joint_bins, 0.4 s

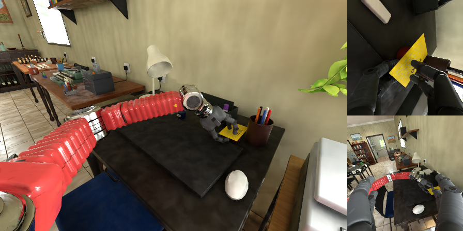R joints 95 39 -25 117 -71 65 -77, 446 -47 1184, 16 97 -17, 97 -19 -15, 126, tips 18 -74 147, 18 74 147, -18 74 147, -18 -74 147. L joints 86 56 -64 100 -104 57 7, 700 239 809, 58 -40 -71, 58 -41 70, 22, tips 18 19 147, 18 -19 147, -18 -19 147, -18 19 147. Torso joints 210. Camera 174 61 1157, 66 59 -47, 67 -75 0

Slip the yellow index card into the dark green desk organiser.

128 128 128 128 128 128 128 255 128 128 128 128 128 128 128 128 128 128 128 128 128 128 128 128 128 128 128 12 128 121 128 128 133 128 128 134 128 128 123 128 128
